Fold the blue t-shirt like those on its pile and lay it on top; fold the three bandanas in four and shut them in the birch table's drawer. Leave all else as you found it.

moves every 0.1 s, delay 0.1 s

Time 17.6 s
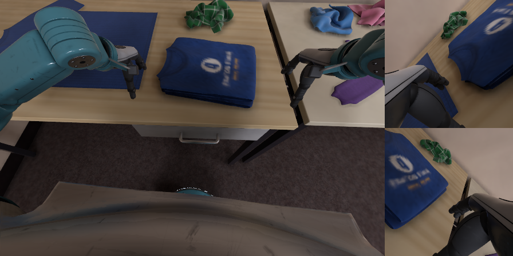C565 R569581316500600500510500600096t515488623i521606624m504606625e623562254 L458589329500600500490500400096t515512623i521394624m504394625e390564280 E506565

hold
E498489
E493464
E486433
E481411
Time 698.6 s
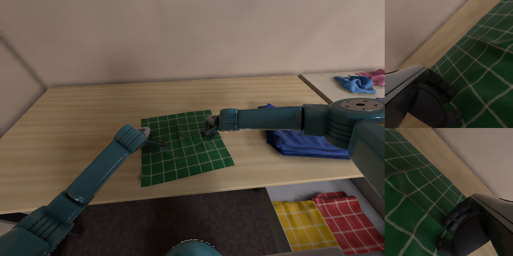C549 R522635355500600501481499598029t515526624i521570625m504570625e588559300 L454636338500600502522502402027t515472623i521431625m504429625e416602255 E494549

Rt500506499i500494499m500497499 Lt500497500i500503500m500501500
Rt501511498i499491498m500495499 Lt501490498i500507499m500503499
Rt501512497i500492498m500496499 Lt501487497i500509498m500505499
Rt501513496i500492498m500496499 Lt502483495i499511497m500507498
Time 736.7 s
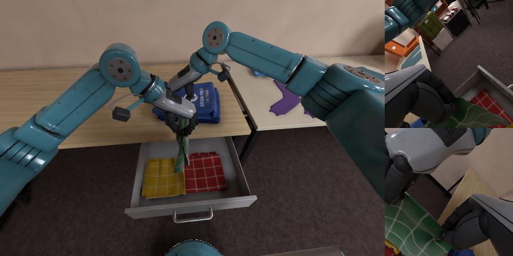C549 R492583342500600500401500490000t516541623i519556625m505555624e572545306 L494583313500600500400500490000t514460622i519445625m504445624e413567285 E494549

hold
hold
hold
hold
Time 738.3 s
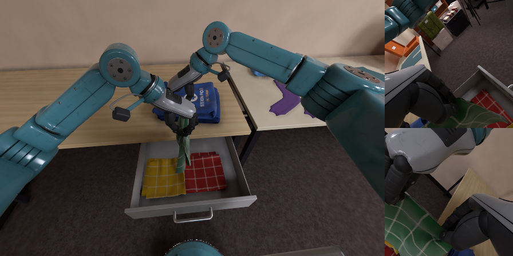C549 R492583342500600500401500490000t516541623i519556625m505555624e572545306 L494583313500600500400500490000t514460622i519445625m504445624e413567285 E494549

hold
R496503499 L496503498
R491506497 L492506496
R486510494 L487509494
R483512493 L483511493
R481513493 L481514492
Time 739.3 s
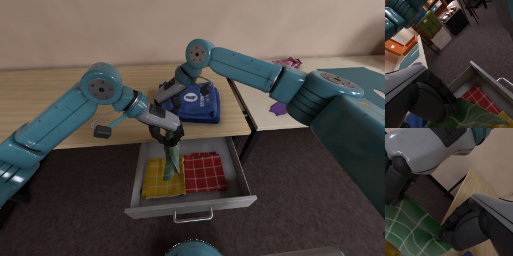C549 R478592336500600500400500490000t516541623i519556625m505555624e563550307 L481592308500600500400500490000t514460622i519445625m504445624e401573275 E494549

R482515493 L482515492
R483517494 L484517494
R485519496e488506499 L486519495
R486520496 L486521495
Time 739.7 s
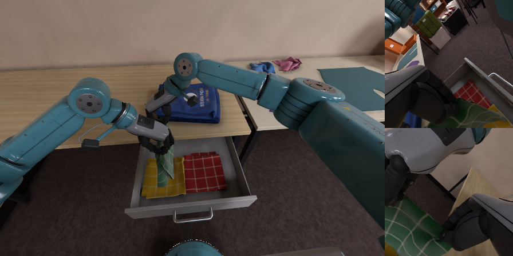C549 R471599334500600500400500491000t516541623i519556625m505555624e558553306 L474599306500600500400500490000t514460622i519445625m504445624e395576268 E494549

R486520496 L486521495
R487520496 L486520495
R488521496 L488520496
R492523498500500501500 L492522497500500501500
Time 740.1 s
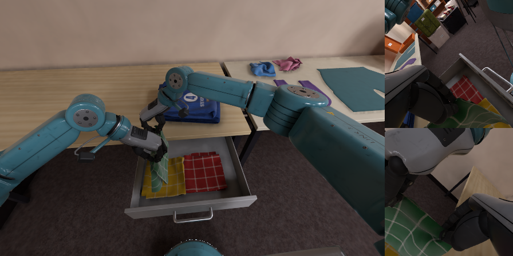C549 R466608332501600500400500491000t516541623i519556625m505555624e553557305 L468608304500600500400500490000t514460622i519445625m504445624e391578261 E494549

R497524500500500502500 L498524499
R505523501500500503500 L504524500500500503500
R510521501500500504500 L510522501500500504500
R515519502500500504500 L515519501500500504500
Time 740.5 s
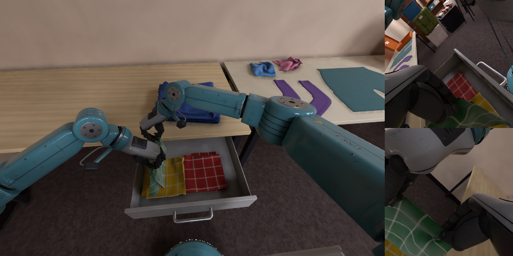C549 R467617332497600500401497491000t516541623i519556625m505555624e554563303 L469618304497600500401497490000t514460622i519445625m504445624e393582260 E494549

R517518502500500504500 L518517501500500504500
R520514502500500504500 L521514502499500504500
R523511503499500504500e523507497 L524510502499500504500
R525509503499500504500 L525508502500500504500
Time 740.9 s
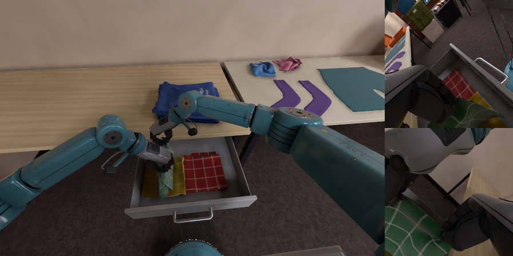C549 R475624333491600499401491491000t516541623i519556625m505555624e563569302 L477624304491600499401491490000t514460622i519445625m504445624e400585265 E494549

R524508502500500503500 L524508502500500504500
R519506502500500503500 L520506501500500503500t504478490
R514504502 L515504501
R507502501 L508502501500500501500
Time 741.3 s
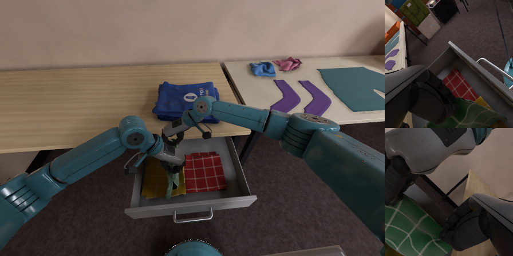C549 R482626334487599499401487491000t516541623i519556625m505555624e571571300 L484626305487599499401487491000t514460622i519445624m504445624e408587269 E494549

hold
Lm501507497
hold
hold
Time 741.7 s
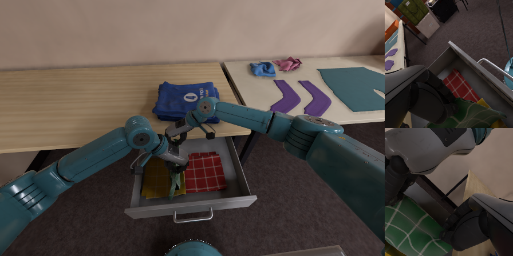C549 R483627334487599499401487491000t516541623i519556625m505555624e571571300 L486627305486599498401486491000t515460622i519445625m505446624e409587270 E494549

R500500500
hold
R501501500 L501500499
R504502501500500501500 L504502500
R508504501 L508505500500500501500
R513508502499500502500 L513508501
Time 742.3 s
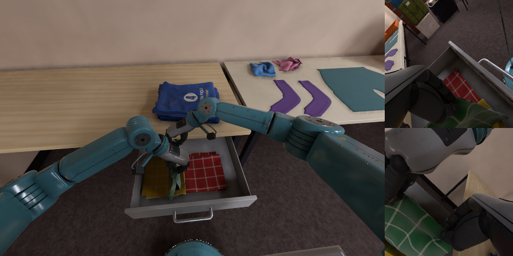C549 R485628334486599499401486490000t516541623i519556625m505555624e573572299 L487628305486599498401486491000t515460622i519445625m505446624e410587270 E494549

R516510502 L517510501500500502500
R518511502500500502500 L518511501500500502500
R518510502500500502500 L518510502500500502500
R518510502500500502500 L519510501500500502500
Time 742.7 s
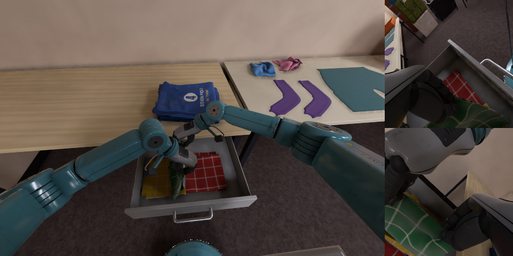C549 R492632334483599498402483491000t516541623i519555625m505555624e578575297 L494632306483599498402483491000t515460622i519445625m505446624e417589272 E494549

R518511502500500502500 L519511501
R517512502 L518512501500500501500
R516513502500500501500 L516513501500500502500
R515513502500500501500 L516513501
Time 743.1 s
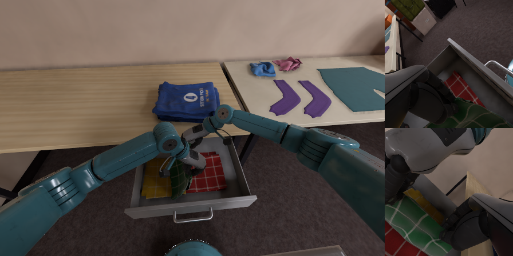C549 R499637335481598498402481491000t516541623i519555625m505555624e582578294 L501637307481598498402481491000t515460623i519445625m505446624e425590274 E494549

R516513502 L516513501
R516513502500500501500 L516514501501500501500
R515514501 L516514501
R515514501500500501500e504503496 L516514501500500501500
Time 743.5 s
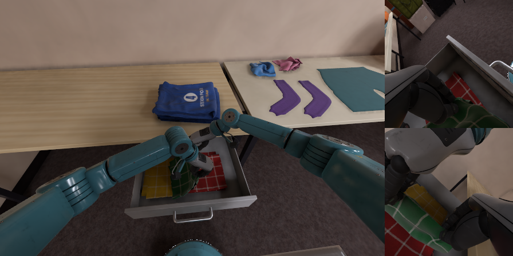C549 R506643336479598498403479491000t516541623i519555625m505555624e584581291 L509643307479598498403479491000t515460623i519445625m505446624e432592275 E494549

R515513502500500501500 L516514501
R516513502 L517514501500500501500
R515514502499500501500 L516514501
R516513502 L516513501
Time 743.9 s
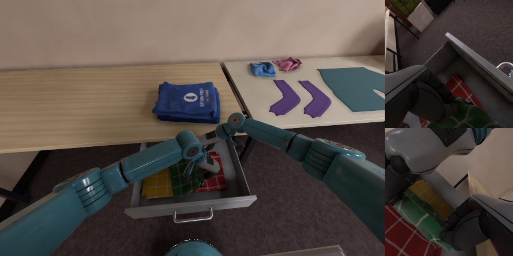C549 R512648337478598498403478491000t516541623i519555625m505555624e585583290 L514648308478597498403478491000t515460623i519445625m505446624e439592275 E494549

R515513501500500501500 L516513501500500501500
R516512502 L517513501e518495504
R515512502500500501500 L517512501e516492507
R513510502 L513510501e513493506
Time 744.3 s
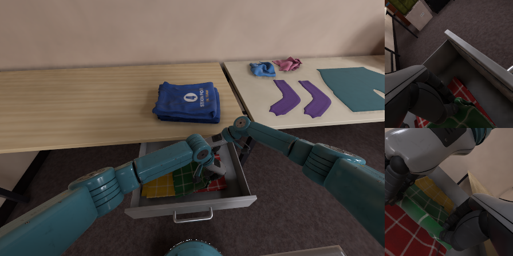C549 R519654337476597498403476491000t516541623i519555625m505555624e586585288 L522654309477597497403476491000t515460623i519445625m505446624e447591276 E494549

R509507501 L509507501e510495503
L505504500501500501500
R501501500
L500500499500500500500
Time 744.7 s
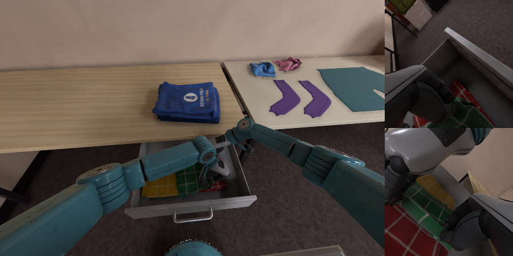C549 R521655337476597498403476491000t516541623i519555625m505555624e585586287 L523656309476597498403476490000t515460623i519445625m505446624e450589277 E494549

hold
hold
R501501501 L502501500
R503502501 L504502501e504497503
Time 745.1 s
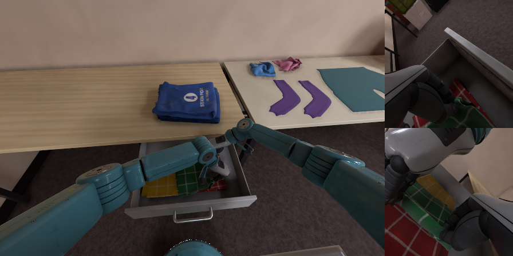C549 R521656337477597498403476491000t516541623i519555625m505555624e585586287 L523656309476597498403476490000t515460623i519445625m505446624e450589277 E494549

R506502501 L507502501e507495504
R509503502 L509503501e509494503
R510504502 L510504501e512495501
R510504502 L510503502
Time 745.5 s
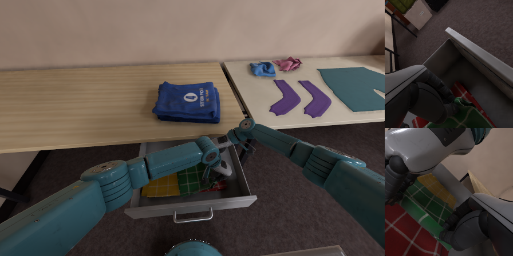C549 R524657338476597498403476491000t516541623i519555625m505555624e586586287 L527657309476597498403476491000t515460623i519445625m505446624e454587278 E494549

R511503503 L511503502
R511502502 L512502502
R510501502 L510501501
R508501502 L508501501
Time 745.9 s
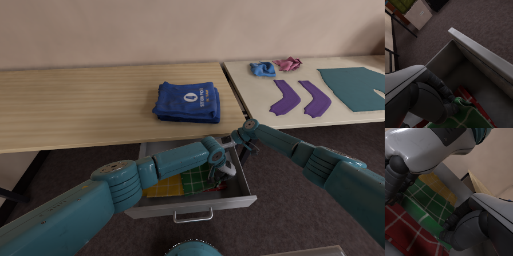C549 R529658339476597498403476491000t516541623i519555625m505555624e586586287 L532658310476597498403476491000t515460623i519445625m505446624e460586277 E494549

R504500501
R502500501 L502500500
hold
hold
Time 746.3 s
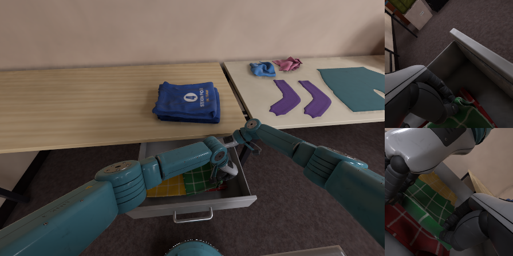C549 R530658339476597498403476491000t516541623i519555625m505555624e586586287 L532658310476597498403476491000t515460623i519445625m505446624e461586277 E494549

hold
R500498500500500499500t502518492i501487495m500495498 L501499500500500499500t503481492i501513494m500504498
R500496500500500498500t501508497i501494497m500499499 L501497500500500497500t502492498i501506498m499500500
R500494500500500497500t500491501i501507500m499508501 L500494500501500496500t501508501i501493500m499490501
R499493500501500496500t499493502i501504501m499504501 L499492500501500496500t500507502i501495501m499495501e487499505
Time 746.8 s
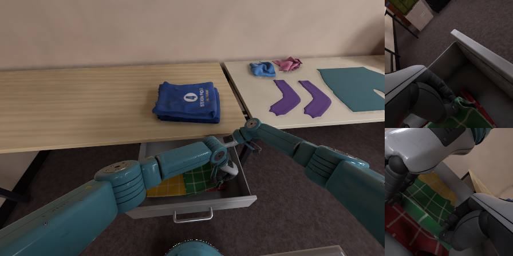C549 R530657339478598498403478491000t516541623i520556624m505556624e588585287 L533657310479598498403479491000t515460623i521445625m504445624e459586277 E494549

R499492500501500496500t499486501i501511501m499510501 L498492500500500496500t500514502i501488501m500490501
R499492499500500496500t499493501i501504501m500503501 L498492500500500496500t500506501i500495501m500497501
R498492499500500496500t500491500i500508500m500508500 L498492500500500496500t500508500i500492500m500493500
R497492500500500496500t500492500i500507500m500508500 L497492500500500497500t500507500i500493500m500493500e488497505
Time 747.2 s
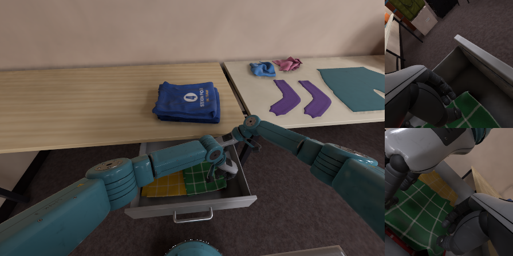C549 R530653339484599498402484491019t515530624i521564625m504564625e591582287 L532653310484599499402484490020t515471625i521435625m504436626e454586279 E494549

R496492500500500497500m500507500 L496492500500500497500e487495506
R497492500500500497500 L496493500500500497500e487495505
R496492499500500497500 L496492499500500496500e488497503
R496493499500500497500 L496493499500500497500e488499502
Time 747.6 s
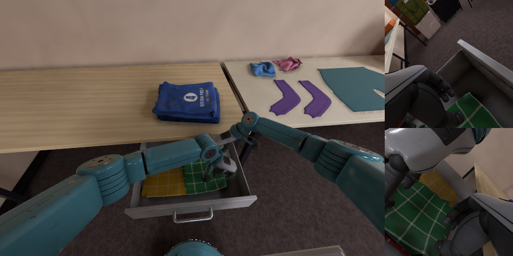C549 R528650339489599499401489491033t515523624i521571625m504571625e592580288 L531650310489599499401489490033t515477625i521429625m504429625e449584281 E494549

R496493500500500497500e502491505 L496492500500500497500
R497493500500500497500e502491505 L496493500500500497500
R497493500501500497500 L497493500501500497500
R498495499 L498496500500500498500
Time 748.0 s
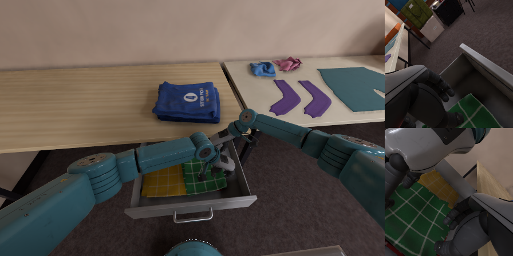C549 R527647339494600499401494491034t515522624i521571625m504571625e592577290 L530647310494600499401494490034t515477625i521429625m504429625e444584281 E494549

R499497500500500499500
L500500500
hold
hold
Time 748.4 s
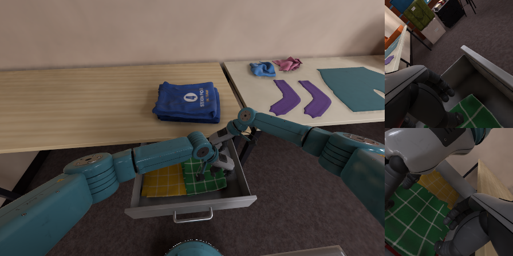C549 R527646339495600500401495491034t515522624i521571625m504571625e592576290 L529646310495600499401495490034t515477625i521429625m504429625e444585281 E494549

R499494500500501500500 L494494499
R498487499500502499500 L488486498501499499500
R497479499500503498500 L481478497501497498500
R496473499500503498500 L477473495500496498500
